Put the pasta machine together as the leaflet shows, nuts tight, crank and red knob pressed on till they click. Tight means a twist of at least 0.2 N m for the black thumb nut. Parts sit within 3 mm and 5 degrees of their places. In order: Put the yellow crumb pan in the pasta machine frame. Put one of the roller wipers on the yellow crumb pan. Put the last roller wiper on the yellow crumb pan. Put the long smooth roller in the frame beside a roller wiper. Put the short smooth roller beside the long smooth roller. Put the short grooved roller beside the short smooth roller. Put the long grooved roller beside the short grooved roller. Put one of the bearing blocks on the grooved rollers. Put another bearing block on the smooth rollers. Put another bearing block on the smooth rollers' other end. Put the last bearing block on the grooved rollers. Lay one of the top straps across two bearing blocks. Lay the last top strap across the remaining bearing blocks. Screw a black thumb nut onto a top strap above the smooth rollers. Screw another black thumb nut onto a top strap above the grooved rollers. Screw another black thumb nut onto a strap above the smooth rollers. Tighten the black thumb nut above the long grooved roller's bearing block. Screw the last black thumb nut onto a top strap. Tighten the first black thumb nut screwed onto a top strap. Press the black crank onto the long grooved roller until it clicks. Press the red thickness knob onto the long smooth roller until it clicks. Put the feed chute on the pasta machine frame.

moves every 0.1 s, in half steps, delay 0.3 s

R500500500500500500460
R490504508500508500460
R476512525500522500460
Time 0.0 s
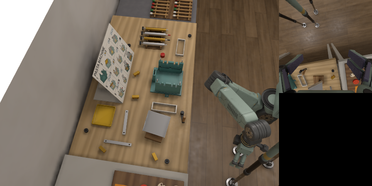C558 R614780346500600500463500407120e599757426

R464520537500532500460
R460520539500534500460
R460520539500534500460
R461520542500536500460
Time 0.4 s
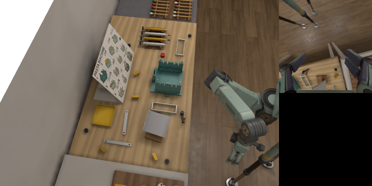C558 R609782351500600500450500414103e599758432

R460522544500538500460
R459522541500536500460
R459522541500536500460
R459520541502536501463
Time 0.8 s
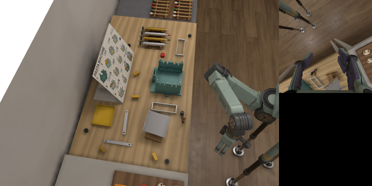C558 R600786359500600500429500430066e601760443

R460520539502536501500
R463518538500534500500
R475514527500524500500
R488506512
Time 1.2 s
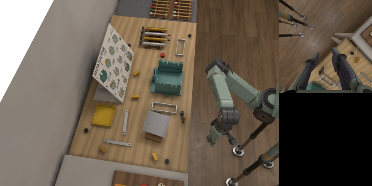C558 R592791368500600500412500452030e605762452

hold
hold
hold
B504499503
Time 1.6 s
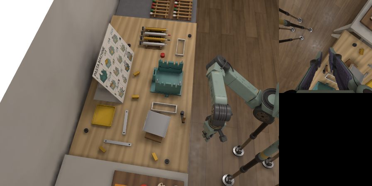C558 R588793372500600500408500462020e606762455

B515496510
B529493520
B543491529
B552489535
B557488538
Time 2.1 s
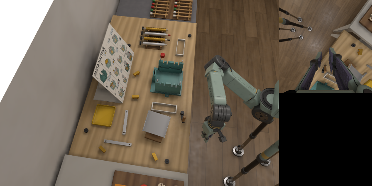C558 R584793371500600500409500459020e599762455

B558487539
B554488537
B547490533
B535492524
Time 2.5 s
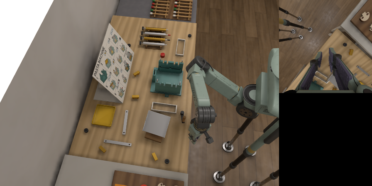C558 R566793369500600500414500449020e573762453

B523495516
hold
hold
hold
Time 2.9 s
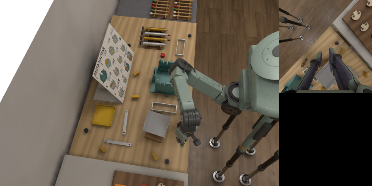C558 R555793366500600500418500442020e554762451

hold
hold
hold
R496500502
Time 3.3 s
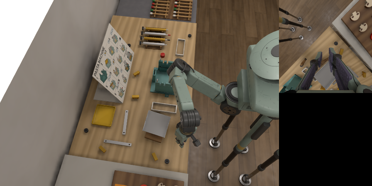C558 R555793365500600500418500442020e554762450

R477508514500506500500
R457516528500512500500
R435522543500516500500
R420526552500518500500
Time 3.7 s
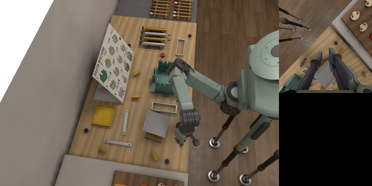C558 R553793366500600500418500443020e554763451

R412530557500520500500
R411530559500522500500
R411530559502522501500
R409530558501522503500
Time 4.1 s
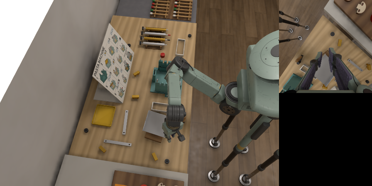C558 R537799377501600500411501455020e555768460

R410530556501522503500
R409530558502522501500
R409530558500522500500
R409530558499522502500
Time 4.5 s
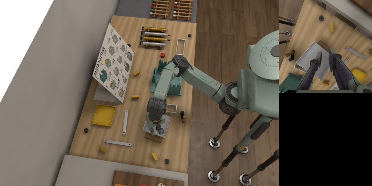C558 R517805389500600500404500470020e555773466

R409530558501522503500
R410528556501520503500
R410530556501522503500
R409530558501522503500
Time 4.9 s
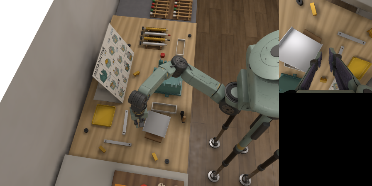C558 R498812402501600500401501487020e555777467

R410528556501520503500
R410530553501522503500
R412534554502522501500
R419536549502520501500
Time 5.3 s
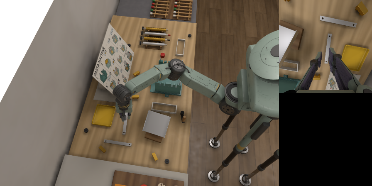C558 R479818415501600500400501502020e551781463

R445542533501514503500
R471546513
R489530503501502503500
R497510498
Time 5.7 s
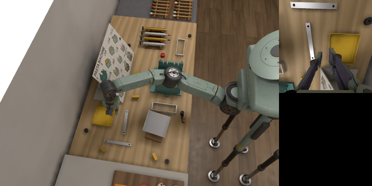C558 R463827425501600500401501517020e546785452

hold
hold
hold
R501514498
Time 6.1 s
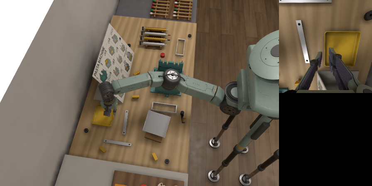C558 R461831426500600500402500518020e546787453

R502530497
R502540497
R501536498
R500528500
R500520500
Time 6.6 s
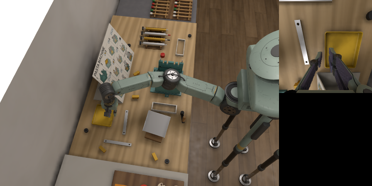C558 R462835425500600500402500518020e546789454

R500510500
hold
hold
R500500500500500500480
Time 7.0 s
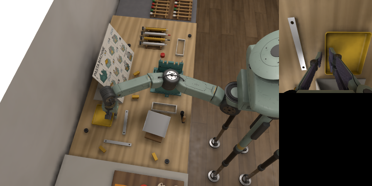C558 R462841425500600500402500518020e546791456

hold
hold
hold
hold
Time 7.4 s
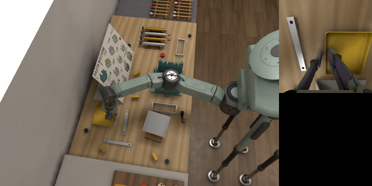C558 R462841425500600500402500518017e546791456

hold
hold
hold
hold
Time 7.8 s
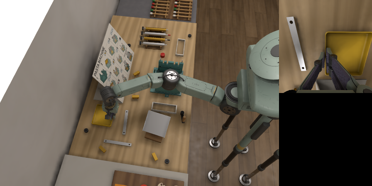C558 R462841425500600500402500518003e546792456

hold
R501470498
R501436498
R504410498
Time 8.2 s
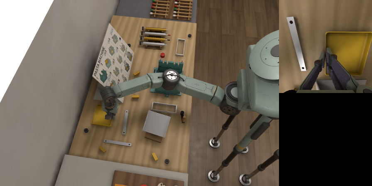C558 R462841425500600500402500518002e546791456

R508400495
R514396488
R525402482
R551428477
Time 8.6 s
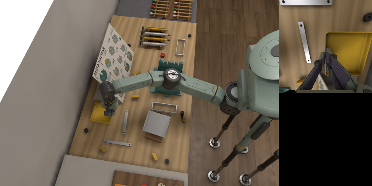C558 R463824424500600500402500518002e546783452

R577458481
R591480508
R596488534
R592492553e557506599
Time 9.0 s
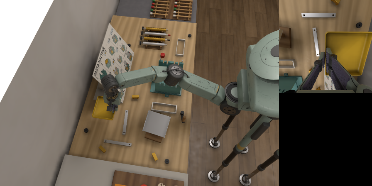C558 R473808420499600501402499517002e551775457

R591492562e564504595
R588494567e578482584
R586494570e585476576
R584494569
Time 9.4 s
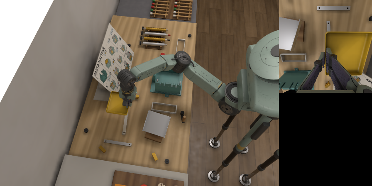C558 R493805430499600500402499518002e563774478

R584494569
R583494571
R584492569498498499500
R586492570e599494548
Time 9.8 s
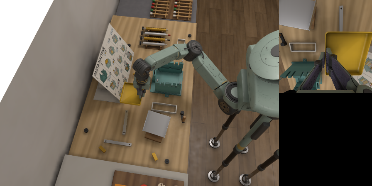C558 R511804444499600500402499518002e581771494

R586492570e607482539
R583492568501500498500e600492532
R583492571e599506529
R584494569e609492516
